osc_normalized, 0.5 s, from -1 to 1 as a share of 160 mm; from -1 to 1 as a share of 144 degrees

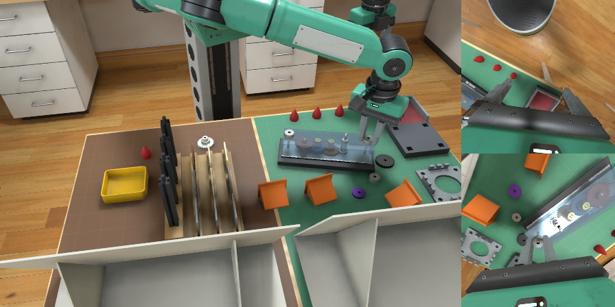R 672 65 75, 0 -1 -100, -89 -46 1, 21. L 451 218 153, 0 0 -100, 0 100 0, 110. Camera 1158 -494 673, -67 29 -68, 43 90 -5

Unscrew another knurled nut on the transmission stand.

[-0.002, 0.001, 0.000, 0.001, 0.001, 0.353, 0.99, 0.000, 0.000, 0.000, 0.000, 0.000, 0.000, -1.00]
